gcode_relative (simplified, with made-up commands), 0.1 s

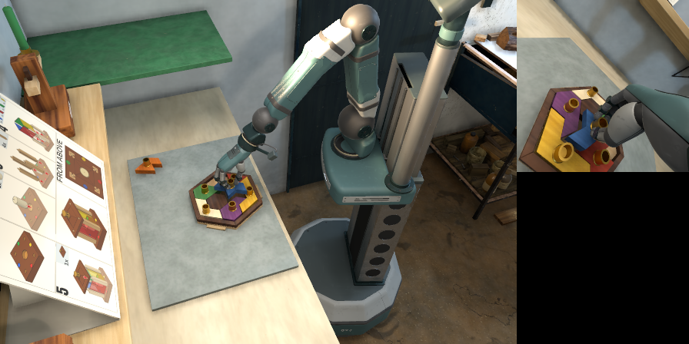R 461 158 95, 3 0 -100, 94 34 2, 15, tips 15 32 124, 24 60 125, 6 63 125. Base. Camera 377 1042 1058, 0 -69 -72, -100 1 -1

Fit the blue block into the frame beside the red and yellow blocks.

G91 G1 X0.5 Y0.1 Z-5.2 A0.0 B0.0 C0.0 S0.4
